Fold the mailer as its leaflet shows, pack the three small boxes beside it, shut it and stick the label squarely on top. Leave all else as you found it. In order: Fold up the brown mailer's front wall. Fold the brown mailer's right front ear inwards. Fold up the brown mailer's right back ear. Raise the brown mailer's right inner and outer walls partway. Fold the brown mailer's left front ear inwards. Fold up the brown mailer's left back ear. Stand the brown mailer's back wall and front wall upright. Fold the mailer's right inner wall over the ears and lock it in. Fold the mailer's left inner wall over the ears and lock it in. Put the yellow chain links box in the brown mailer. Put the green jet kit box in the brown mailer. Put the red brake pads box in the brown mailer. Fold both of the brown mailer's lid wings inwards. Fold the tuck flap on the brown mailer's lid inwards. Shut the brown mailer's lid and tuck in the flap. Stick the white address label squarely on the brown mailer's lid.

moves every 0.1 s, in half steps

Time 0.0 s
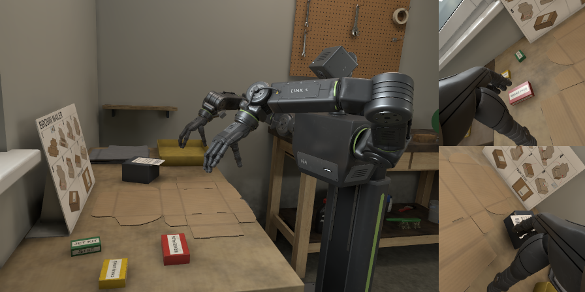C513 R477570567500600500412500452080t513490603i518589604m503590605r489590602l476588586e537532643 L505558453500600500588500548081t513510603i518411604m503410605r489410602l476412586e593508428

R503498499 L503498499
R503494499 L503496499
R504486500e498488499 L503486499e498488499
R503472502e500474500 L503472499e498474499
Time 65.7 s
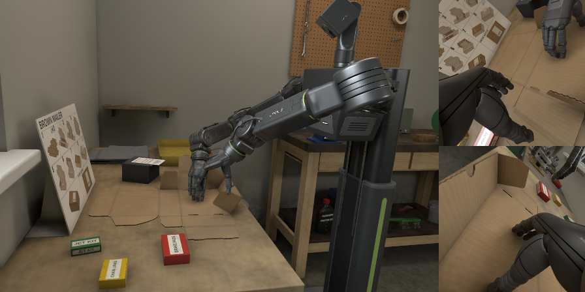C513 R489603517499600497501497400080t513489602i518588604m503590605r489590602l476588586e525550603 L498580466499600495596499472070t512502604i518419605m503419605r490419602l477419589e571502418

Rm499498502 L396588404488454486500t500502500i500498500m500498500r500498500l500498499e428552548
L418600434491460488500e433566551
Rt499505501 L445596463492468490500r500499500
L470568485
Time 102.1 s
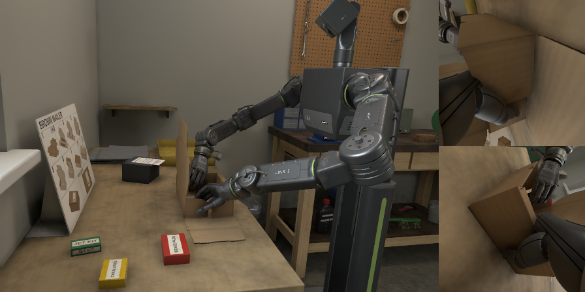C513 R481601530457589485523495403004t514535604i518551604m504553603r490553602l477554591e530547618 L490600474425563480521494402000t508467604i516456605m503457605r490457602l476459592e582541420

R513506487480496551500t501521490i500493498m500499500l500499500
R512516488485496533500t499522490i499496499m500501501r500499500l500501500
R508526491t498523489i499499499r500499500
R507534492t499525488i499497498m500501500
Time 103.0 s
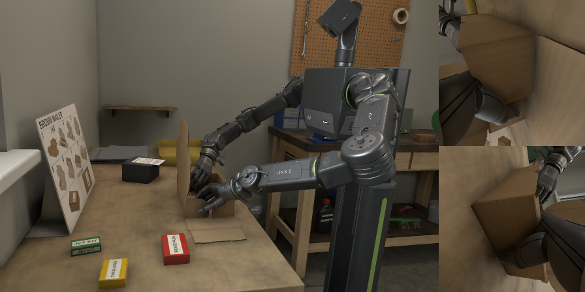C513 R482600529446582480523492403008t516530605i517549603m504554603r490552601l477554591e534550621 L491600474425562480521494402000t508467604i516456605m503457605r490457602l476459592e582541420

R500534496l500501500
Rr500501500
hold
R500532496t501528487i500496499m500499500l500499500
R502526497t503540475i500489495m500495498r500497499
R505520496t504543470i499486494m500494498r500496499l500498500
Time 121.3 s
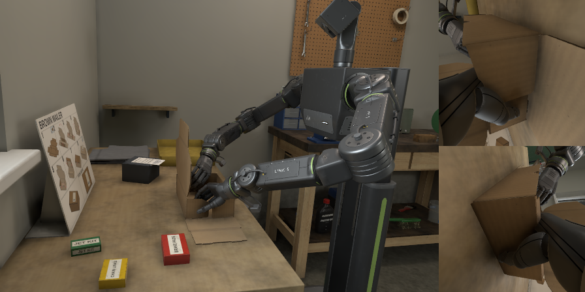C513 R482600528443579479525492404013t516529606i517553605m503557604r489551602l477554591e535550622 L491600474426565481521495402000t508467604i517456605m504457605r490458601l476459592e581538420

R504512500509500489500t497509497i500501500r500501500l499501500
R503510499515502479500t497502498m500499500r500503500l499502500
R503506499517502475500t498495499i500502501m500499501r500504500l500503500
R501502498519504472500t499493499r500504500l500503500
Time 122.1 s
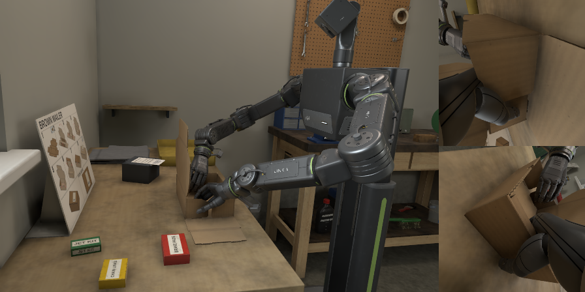C513 R483601528468595497521504402021t513523604i518556605m503556606r489556602l477558591e528547615 L490600474426565481521495402000t508467604i517456605m504457605r490458601l476459592e581538420

R502496501
Rm500499500
hold
Rm500499499
Ri500498500m500498499
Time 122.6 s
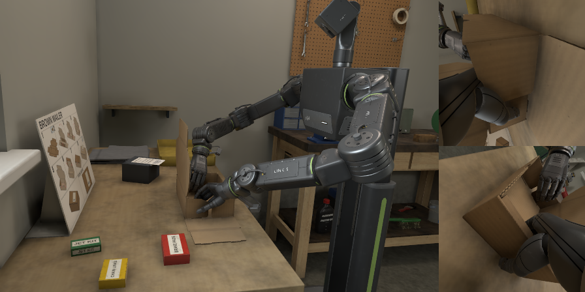C513 R483601529472596500520506402020t513523604i518556606m503556605r489556602l477558591e527546613 L490600474426565481521495402000t508467604i517456605m504457605r490458601l476459592e581538420

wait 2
Ri500498499 L500504500500500496500
L500504500501500494500
L501504498501500494500
L501504498
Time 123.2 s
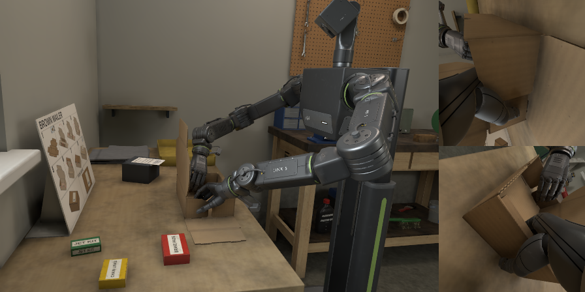C513 R483601529472596500520506402020t513523604i518556605m503556605r489556602l477558591e527546613 L490600474428567482520495402000t508467604i517456605m504457605r490458601l476459592e580537419

hold
Ri500498500
hold
hold
R499500502496500500500t500505500i501500500m500499500r500495500l500495500
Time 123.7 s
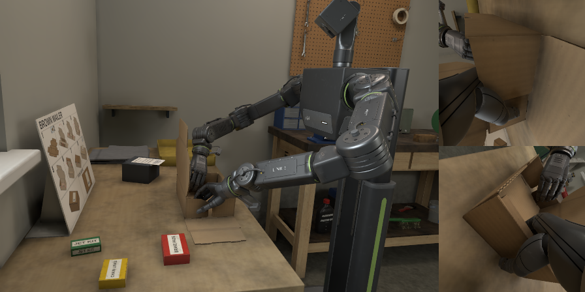C513 R483601529472596500520506402019t513523604i518555605m503556605r489556602l477558591e527546613 L490600474428567482520495402000t508467604i517456605m504457605r490458601l476459592e580536419

R498498503491500499500i500501500m501500500
R498498503488498497500m500501500r500495500l500495500
R497498505488498497500t500504500m500501500r500500499l500495500 L500504500
R495498504486496496500t500504500m499500500r500500499l500495500
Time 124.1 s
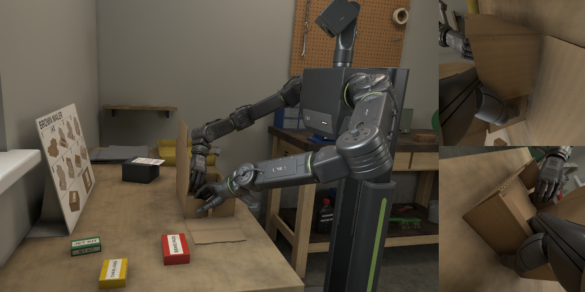C513 R483601529473596495521500402015t513528605i518556605m503556605r489554602l477552592e528547614 L490600474428567482520495402000t508467604i517456605m504457605r490458601l476459592e580536419

R496498502486498496500t500504500l501500500
Rt501508497i500495499m500498499r500499500l500501500 Lt504485494l499501500
Rt503524489i499486496m501493498r501497499
Rt505537477i499479492m501489496r501495498l500498499
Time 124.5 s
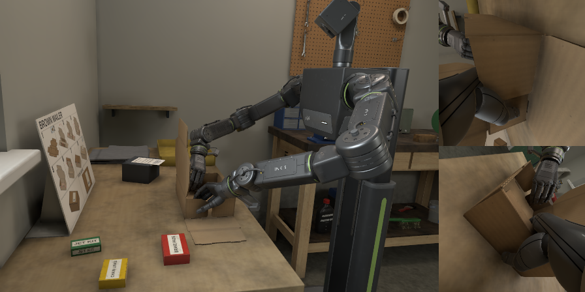C513 R482601529475596489522495403005t513534603i517551604m504552604r490553602l477553592e529548615 L490600474428567482520495402000t508467604i517456605m504457605r490458601l476459592e580536419

Rt506536475i499481491m500490496r501494498l500496499 Lt504485495l501500500
Rt506535476i500480491m500491496
Rm500491496
R501498498l501496499
hold
R501498498498500503500t506533479i502482492m501492497r500496499
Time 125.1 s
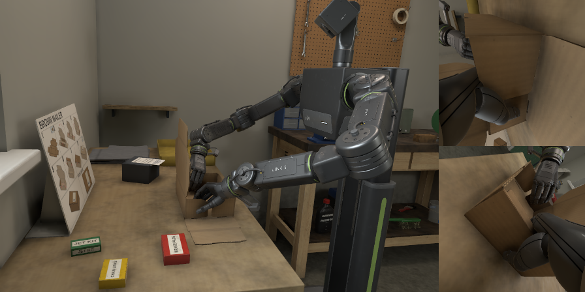C513 R482601529475596489523495403003t513535603i515550604m503551604r490552601l477552592e529548615 L490599474428567482520495402000t509468604i517456605m504457605r490458601l477459592e580536419

R502500497491498523500t504527484i502486494m501494497r500497499
R502502497484498544500t504523488i502488496m501495499
R503502495478498561500t503520490i502490496m500496498l501497500
R505502496477498567500t502518491i500492497m500497498r500498499
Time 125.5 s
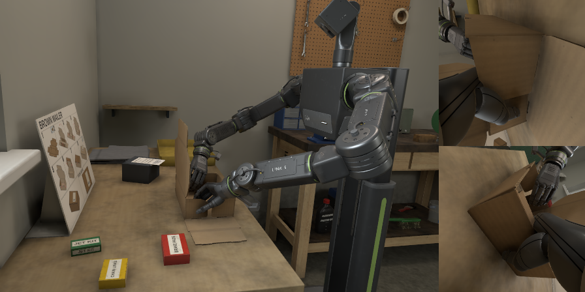C513 R481601528460590484525494403004t514534603i517550604m504551605r490552602l477552592e532549618 L490600474428567482521495402000t509468604i517456605m504457605r490458601l477459592e580536419

R505508496480498553500t501517493i500493498
R504518498t499517493i500495499m500499500r500499500
R504530498t496517493i500497499
R503536499t498518492i499495498m500499500
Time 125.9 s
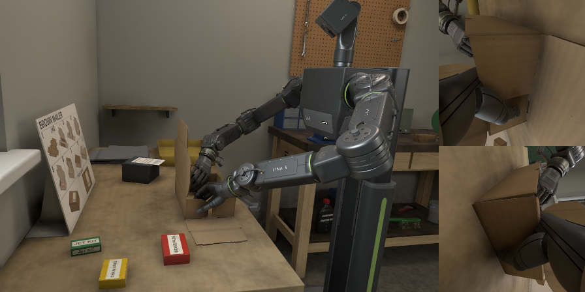C513 R481600528443579478526492404006t517531604i518548604m504550604r490551601l477551592e536552621 L490599474428567481521495402000t509468604i517456605m504457605r490458601l477459592e579536419

R503538499t498518493i499496498
R502536501497496510500r500499500
Rt498517493l500499500 L497504501499500497500
hold
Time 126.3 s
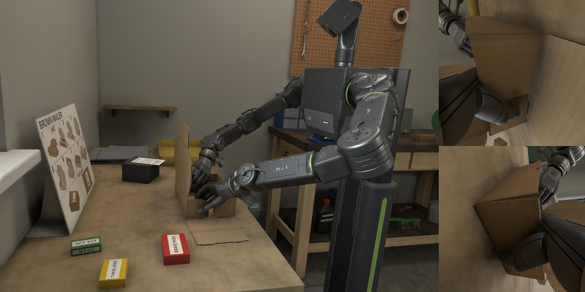C513 R481601527444580478525492404005t516531604i517548604m504550604r490551602l477551592e535552620 L491599474428567481521495402000t509467604i517455605m504457605r490458601l477459592e579536420

hold
hold
hold
R500516500496494511500t499516494i500497499 Lt501492498i500505498m500503499
R501504498497492512500t498515494m500501500 Lt500499500i500501500m500501500
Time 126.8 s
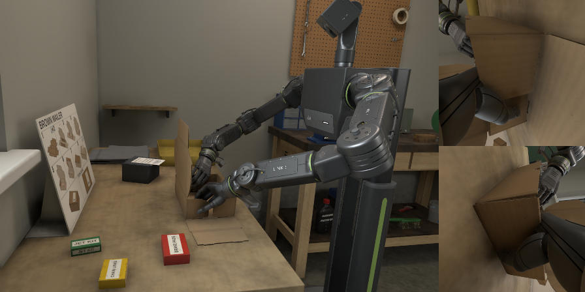C513 R481601528444580478526492404005t516531604i517548604m504550604r489551602l477551592e535552620 L491599474428567481521495402000t509468604i517455605m504457605r490458601l477459592e579536420

R500500496511490516500 Lt500501500i500499500m500499500r500499500l500499500
R501502494526488520500t498515495i500497499 L497504501t500501500i500498500m500498500r500498500l500498500
R501502494536488521500t498514495 Lt500502500i500498500m500497500r500497500l500497500
R503506495541490522500 L503496499503498499500t500499500i500501500m500500499r500499500l500499500
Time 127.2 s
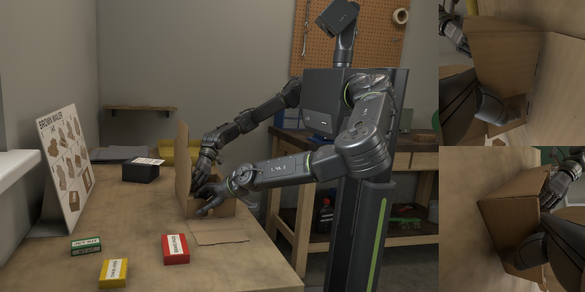C513 R481600527441579486531506405005t517533604i517550604m504551604r490550602l477550592e533551619 L490600474429568481520495402004t509471604i517453605m504455605r490456601l477457592e579536420

R503512495534492518500t497511496m500499500 L509476496512490500500t501504500i500496500m500495500r500495500l500495500
R502520497i500494498 L513452494523480497500t503511499i500490500m500488500r500491500l500484500
R501520498509498508500 L517432491531470495500t503518499i500484500m500484500r500482501l500479500
L518420490535466495500t502512500m500487500r500485501
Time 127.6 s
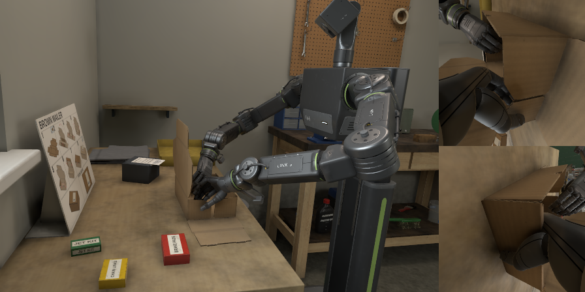C513 R481601527437577493533519407005t516533604i517550604m504550604r490550602l477550592e532551616 L492593473432571482530505405029t511483604i517441605m504442605r490443602l477440592e583536418

L518418490538466494500t501505500m500492500r500490501l500491499
L518420485536464493500t501498500i500499500m500498500r500498500l500499500
Rt498512495i500496499 L525428469532460489500t501502500i500497500m500496500r500496500l500496500
L534440450526454483500t501501500i501498500m500498500r500497500l500498500
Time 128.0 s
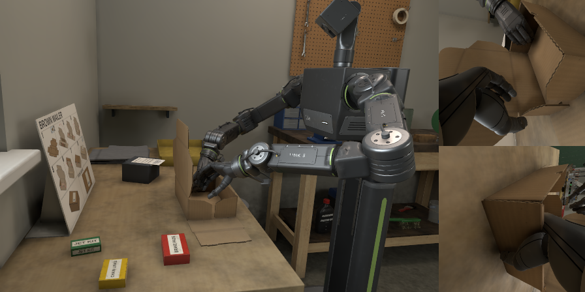C513 R481601527437577493533519407005t516533604i517551604m504550604r490550602l477550592e532551616 L496581470439577483549520415037t512485604i517436605m504436605r490436602l477434592e590536415

L542460432523450476500t500505500i501494500m500494500r500494500l500494500
L546478422521446473500t500502500i500498500m500498500r500498500l500498500
L549496417519446472500t500506500i500494500m500494500r500494500l500494500
L550508418517446471500t500503500i500498500m500498500r500498500l500498500
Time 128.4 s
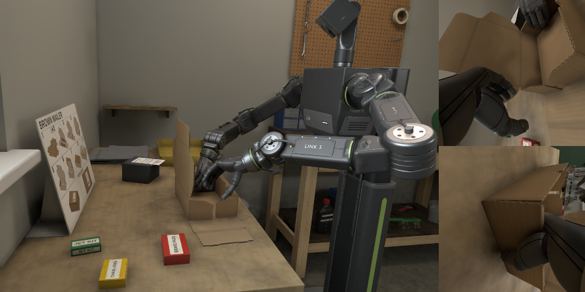C513 R481601527437577493533519407005t515533603i517551604m504551604r490550602l477550592e532551616 L503578458456587477573520435046t513490604i518431605m504431605r490431602l477428592e599533412

L549518420517446471500t500507500i500494500m500494500r500494500l500495500
L547524423517446471500t500502500i500498500m500498500r500498500l500499500
L544530426520446470500t500506500i500494500m500494500r500494500l500496499
L544536429520446470500t500502500i500498500m500498500r500498500l500499500
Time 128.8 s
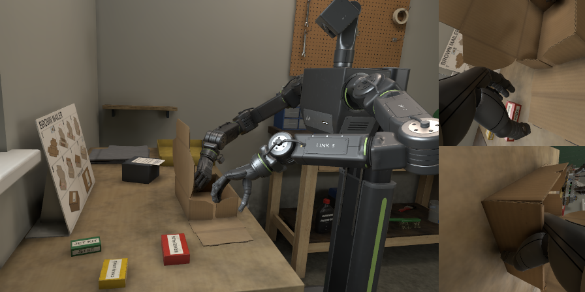C513 R481601527437577493533519407005t515533603i517551604m504551604r490550602l477550592e532551616 L510581447474594476589514456054t512494604i518427605m504427605r490427602l477425592e605530410

L540544431520446470500t500507500i500494500m500494500r500494500l500495498
L538550434517446471500t500502500i500498500m500498500r500498500l500498499
L533560448517446471500t500507500i500494500m500494500r500493500l500494498
L528568461517448471500t500502500i500498500m500498500r500498500l500496499
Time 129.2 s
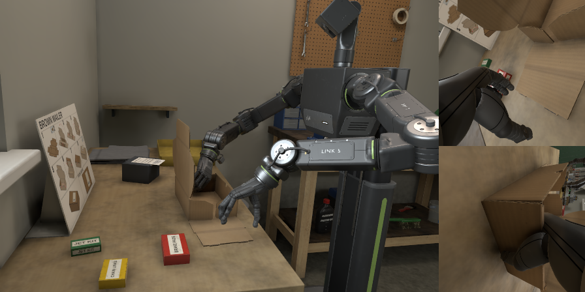C513 R481601527437577493533519407005t515533603i517551604m504551604r490550602l477550592e532551616 L518590437498599483599500488067t512501604i518421606m503421605r489420602l477422591e608529409

L517564480515456474500t500505500i500495500m500495500r500495500l500494497
L509554496512466479500l500496498
L502536504507478488500
Ll500499500
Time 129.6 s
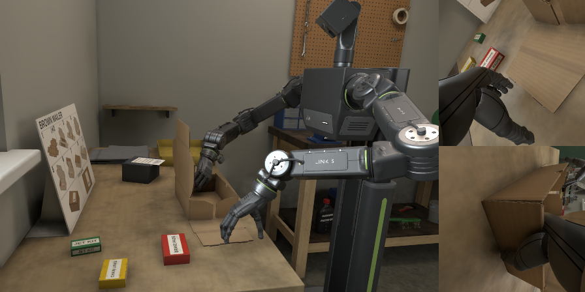C513 R481601527437577493533519407005t515533603i517551604m504551604r490550602l477550592e532551616 L520598435510599491599490506074t512504604i518417606m503417605r489417602l477417588e605533411

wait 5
L500498500
hold
hold
L507504504498498499500
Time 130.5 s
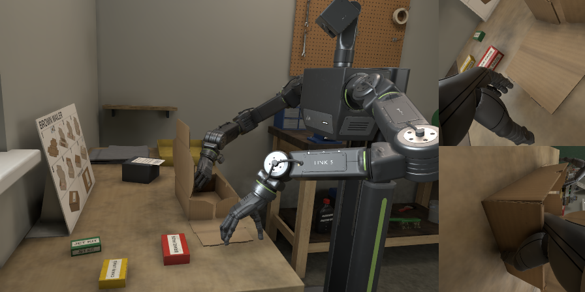C513 R481601527437577493533519407005t515533603i517551604m504551604r490550602l477550592e532551616 L520599435511599491599490507074t512504604i518417606m503417605r489417602l477417588e605534411

L513512505498496499500
L519520507499494497500e503498499
L518522508501494498500
L511516516
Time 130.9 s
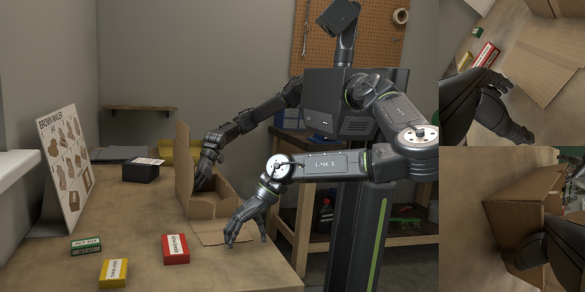C513 R481601527437577493533519407005t515533603i517551604m504551604r490550602l477550592e532551616 L522601436512599491599489509074t512504604i518417606m503417605r489417602l477417588e605534411

L502508524
L497504521
L496502514502500501500
L499500506514500504500
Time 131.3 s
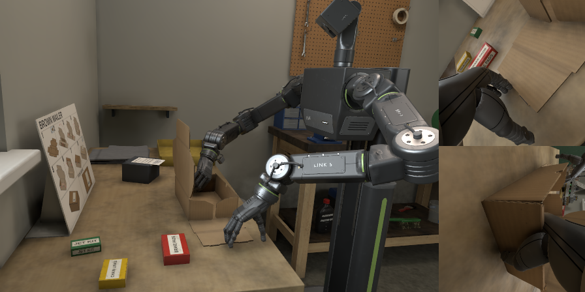C513 R481601527437577493533519407005t515533603i517551604m504551604r490550602l477550592e532551616 L522602439511599491599490511074t512504604i515418606m503417605r489417602l477417588e604535412

L502496501530500508500
L502494497544500512500
L502490497552502514500
L502484497557502517500i504498499
